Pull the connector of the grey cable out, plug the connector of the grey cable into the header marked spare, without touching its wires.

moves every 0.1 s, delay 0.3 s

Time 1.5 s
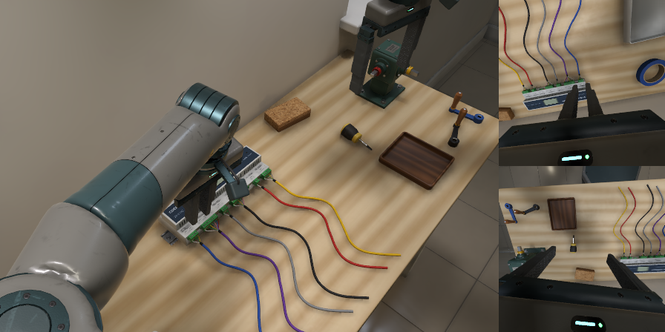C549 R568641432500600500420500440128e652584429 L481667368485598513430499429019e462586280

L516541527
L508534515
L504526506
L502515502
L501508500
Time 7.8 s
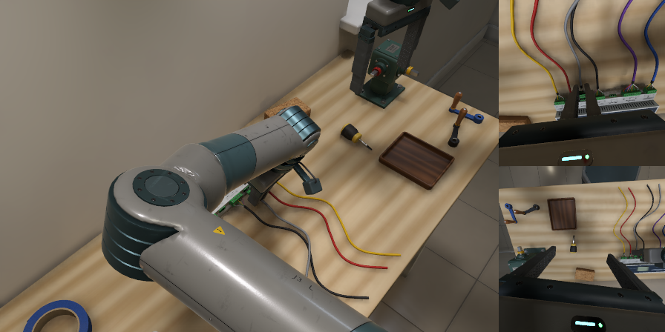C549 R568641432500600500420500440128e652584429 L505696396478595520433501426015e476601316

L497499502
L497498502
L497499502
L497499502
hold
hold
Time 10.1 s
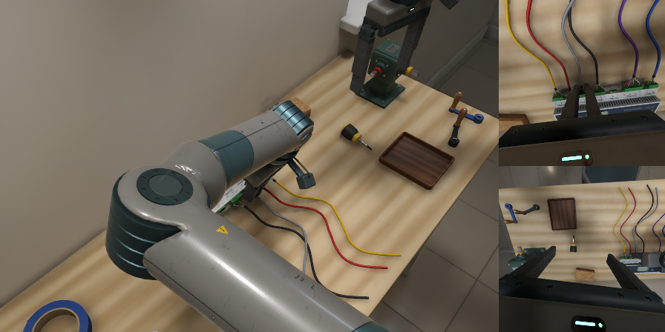C549 R568641432500600500420500440128e652584429 L503696399478596520433500426015e476602317

L499500500501500501505
L500500499
L502500498
hold
hold
hold
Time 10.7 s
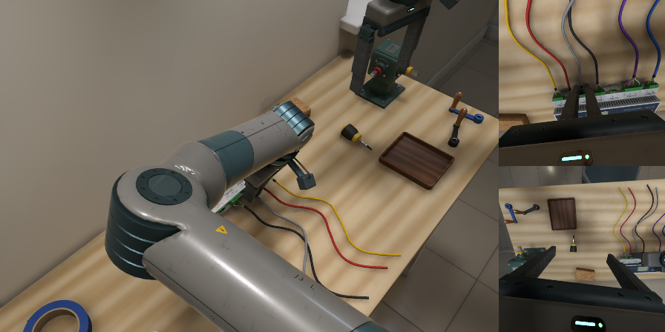C549 R568641433500600500420500440128e652584429 L503696399478595520433500426015e476602317

L502500497499500500510
L502500497499500500504
L501499498
hold
L500497499
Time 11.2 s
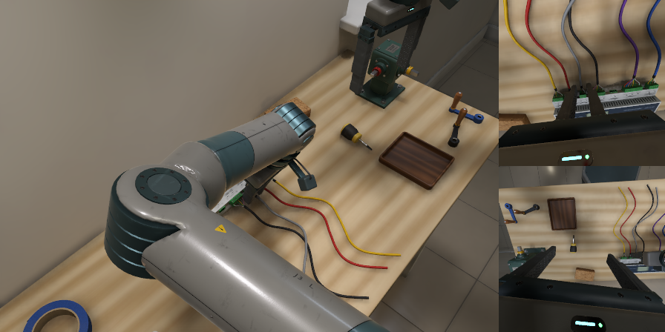C549 R568641432500600500420500440128e652584429 L503696398477595520433499426019e476602317

L500493499
L500486499
L500477499
L502467498
L504459495e501475495
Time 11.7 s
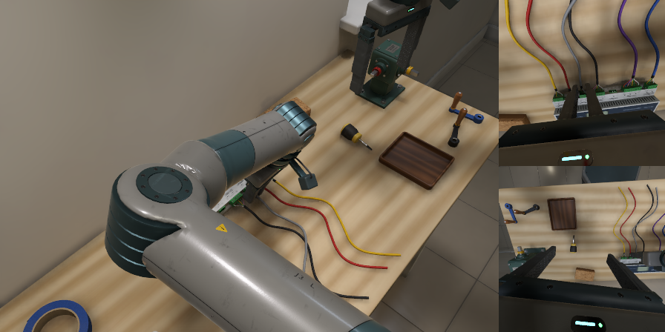C549 R568641432500600500420500440128e652584429 L503694398477595520433499426019e476601317

L508454492e501471493
L512453488e502470493
L515455486
L515459486
L513465488500500500540
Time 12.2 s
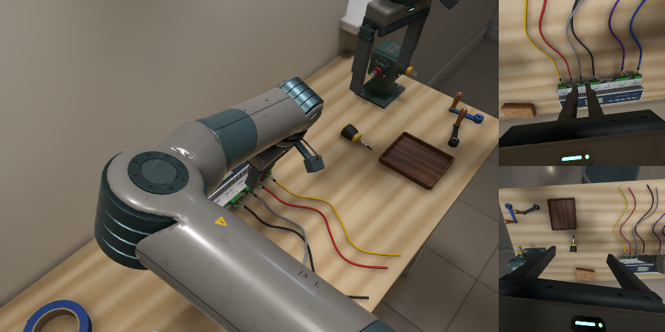C549 R568641432500600500420500440128e652584429 L505678396477595520433500426019e476590314

L510472490500500499540
L507482493500500499540
L503490496499500500540
L501496498499500500540
L500498499500500500529
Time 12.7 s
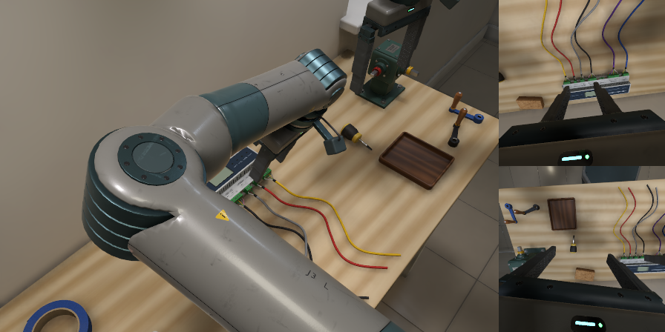C549 R568641432500600500420500440128e652584429 L510664392478595520433500426070e477582310

L501499499
hold
hold
hold
hold
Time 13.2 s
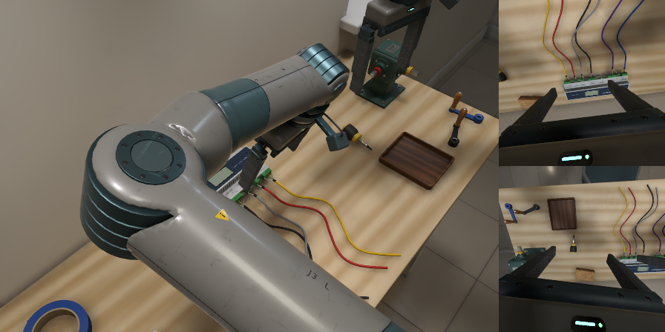C549 R568641432500600500420500440128e652584429 L511663392478595520433500426128e477581310

hold
hold
hold
hold
hold
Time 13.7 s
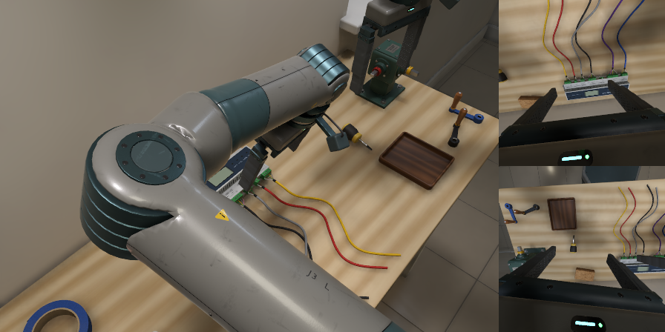C549 R568641432500600500420500440128e652584429 L511663392478595520433500426128e477581311

hold
hold
hold
hold
hold
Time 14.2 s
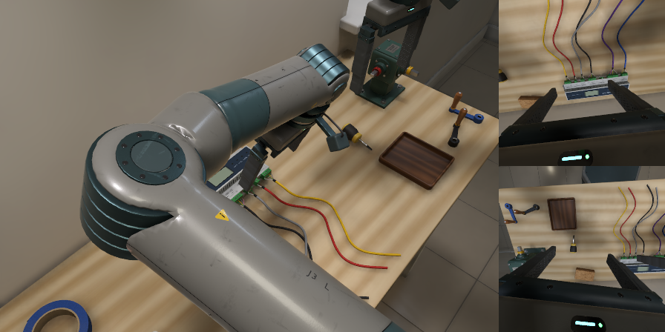C549 R568641432500600500420500440128e652584429 L511663392478595520433500426128e477581311

done
